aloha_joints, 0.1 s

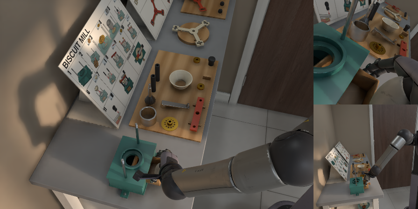R joints 109 -11 -31 90 -14 -37 153, 453 -386 48, 25 -30 -92, -75 -66 1, 63, tips 12 2 104, 20 77 106, 5 77 105, -8 36 47. Torso joints 845. Base. Camera 668 -31 893, -32 -52 -79, -85 53 -1
[1.903, -0.198, -0.539, 1.578, -0.239, -0.651, 2.678, 0.78, 0.012, 0.002, 0.104, 0.020, 0.077, 0.106, 0.005, 0.077, 0.105, -0.008, 0.036, 0.047, 0.845, 0.000, 0.000, 0.000]

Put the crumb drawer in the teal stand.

[1.902, -0.191, -0.539, 1.573, -0.246, -0.652, 2.676, 0.60, 0.014, 0.033, 0.100, 0.019, 0.061, 0.106, 0.004, 0.063, 0.104, -0.008, 0.036, 0.047, 0.845, 0.000, 0.000, 0.000]
